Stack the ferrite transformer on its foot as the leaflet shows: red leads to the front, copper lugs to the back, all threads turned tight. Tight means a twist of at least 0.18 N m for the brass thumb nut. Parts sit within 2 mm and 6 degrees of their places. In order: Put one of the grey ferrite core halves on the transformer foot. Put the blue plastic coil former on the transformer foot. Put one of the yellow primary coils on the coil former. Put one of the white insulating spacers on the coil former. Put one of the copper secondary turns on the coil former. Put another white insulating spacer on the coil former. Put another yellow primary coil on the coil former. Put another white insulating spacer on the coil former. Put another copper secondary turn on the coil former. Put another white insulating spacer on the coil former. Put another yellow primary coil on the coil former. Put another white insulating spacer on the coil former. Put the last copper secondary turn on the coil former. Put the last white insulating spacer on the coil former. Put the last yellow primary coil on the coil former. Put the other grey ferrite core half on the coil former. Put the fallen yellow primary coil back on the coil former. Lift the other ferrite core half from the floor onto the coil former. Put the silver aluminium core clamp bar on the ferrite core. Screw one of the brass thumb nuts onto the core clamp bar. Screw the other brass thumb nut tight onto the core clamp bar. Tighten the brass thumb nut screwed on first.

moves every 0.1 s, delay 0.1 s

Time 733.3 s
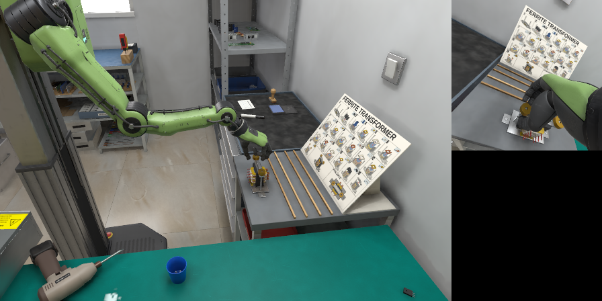C533 R521643463503600502600497509035t514522624i524572625m507572625r490540566e424595444

R501499503485479499500
R500500502489485499500
R500500501494491499500
hold
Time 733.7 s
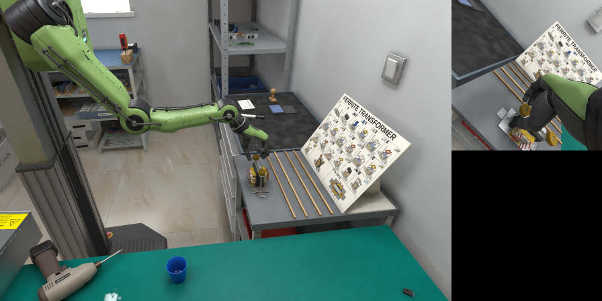C533 R522643463506599486594498533035t514522624i524572625m507572625r490540566e425594446

hold
R500499500500500500500t501503500i500497500m500496500
Rt501504500m500495500
Ri500496500
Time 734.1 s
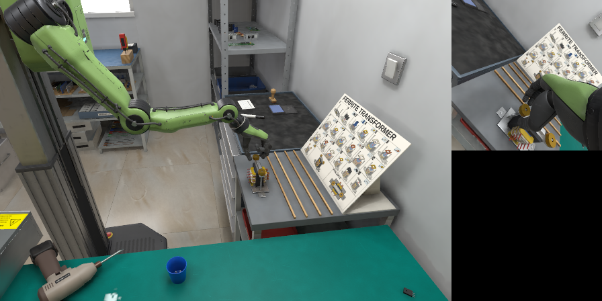C533 R522643463507599486594498533030t515524624i524570625m507569625r490540566e425594446

Rt500503500i500497500m500495500
Rt500503500i500496500m500495500
Rm500495500
Rt500499500i500497500m500495500
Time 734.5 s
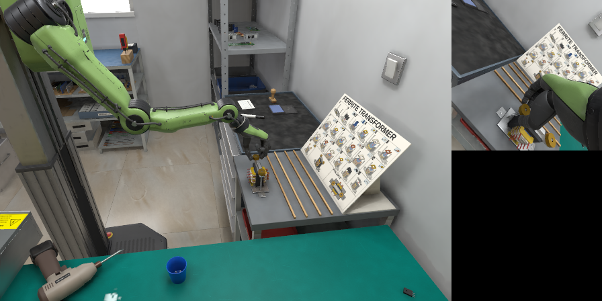C533 R522643463507599486594498533023t515527624i524566625m507563625r490540566e425594446

Ri500497500m500495500
Ri500496500m500500499
Rm500501499
Ri500496500
Rt500507499i500498499m499496499
Rt502518495i499493497m499490496r500500498
Rm499491497r500500497
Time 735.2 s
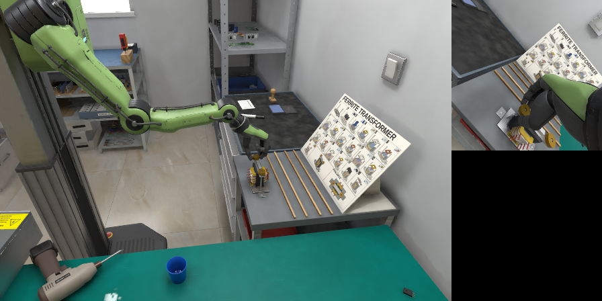C533 R522643463507599486594498533020t515527624i524562625m506561625r490540566e425594446

R500500500501501501500t502519494i498491497m500490496
R500500500503505501500t502522493i498489496m500489495r500500497
R500500499507510501500t502523492i498488496m499488495r500500497
R500500498511515502500i498489496
